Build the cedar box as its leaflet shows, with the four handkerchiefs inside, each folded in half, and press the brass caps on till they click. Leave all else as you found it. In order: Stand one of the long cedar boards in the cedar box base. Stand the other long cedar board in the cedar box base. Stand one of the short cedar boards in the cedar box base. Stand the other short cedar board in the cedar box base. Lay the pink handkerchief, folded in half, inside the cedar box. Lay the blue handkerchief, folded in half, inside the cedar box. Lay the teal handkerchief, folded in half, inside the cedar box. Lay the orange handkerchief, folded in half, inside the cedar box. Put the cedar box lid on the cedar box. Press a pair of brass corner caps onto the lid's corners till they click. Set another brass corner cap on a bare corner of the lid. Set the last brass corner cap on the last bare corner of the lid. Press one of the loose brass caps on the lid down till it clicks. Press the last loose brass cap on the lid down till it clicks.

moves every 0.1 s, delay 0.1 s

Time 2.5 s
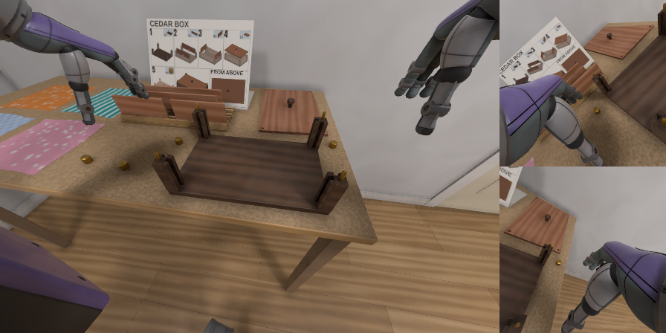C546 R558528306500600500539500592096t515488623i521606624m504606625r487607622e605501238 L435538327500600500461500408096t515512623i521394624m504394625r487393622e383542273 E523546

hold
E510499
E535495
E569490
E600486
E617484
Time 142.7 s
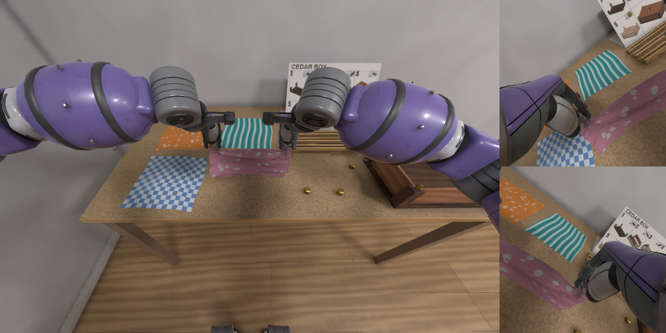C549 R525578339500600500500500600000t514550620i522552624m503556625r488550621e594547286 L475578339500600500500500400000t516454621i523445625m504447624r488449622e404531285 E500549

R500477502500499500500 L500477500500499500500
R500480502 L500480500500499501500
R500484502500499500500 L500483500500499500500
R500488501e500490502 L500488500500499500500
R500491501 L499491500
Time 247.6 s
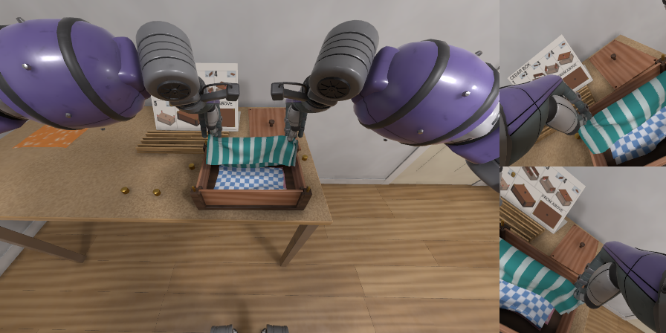C549 R526570335500600500499500600000t516536623i521547625m504544624r487547622e596542286 L477570334500600500501500400000t516448619i524446625m503448625r487452622e404527285 E500549

R499510479 L499511480
R499513482499501500500 L499513483
R499516485 L499516486
R499519489 L499519490e498506498
R500520493 L500520493
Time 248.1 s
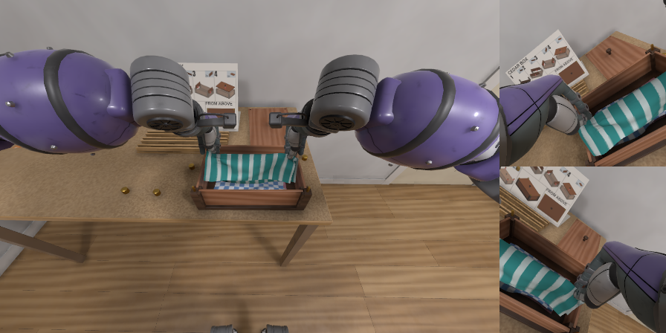C549 R526578325500600500500500600000t516536623i521547625m504544624r487547622e598546283 L476578325500600500500500400000t516448619i524446625m503448625r487452622e402531284 E500549

R500519495 L500519496
R500516497 L500516497
R500513498e502503497 L500512498
R500509498 L500509499
R500504499
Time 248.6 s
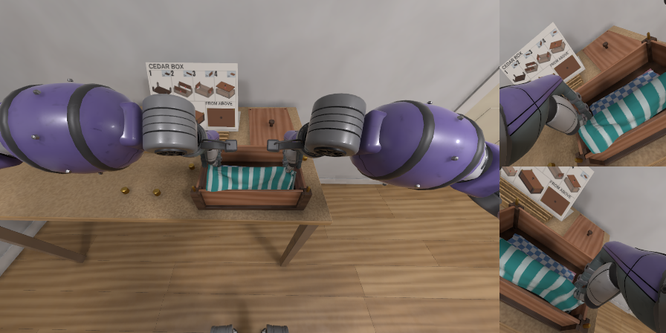C549 R526586323500600499500501600000t516536623i521547625m504544624r487547622e599550281 L476586323500600500500500400000t516448619i524446625m503448625r487452622e402535283 E500549

hold
L500500500
hold
hold
hold
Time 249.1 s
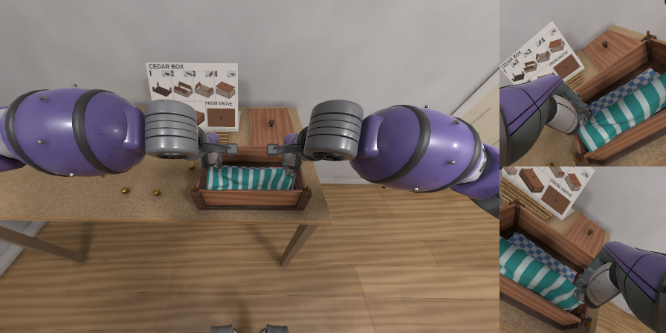C549 R526586323500600499500501600000t516536623i521547625m504544624r487547622e599550281 L476586323500600500500500400000t516448619i524446625m503448625r487452622e402535283 E500549

hold
hold
R500502502 L500502501
R500506503 L500505502
R500509504 L500509504
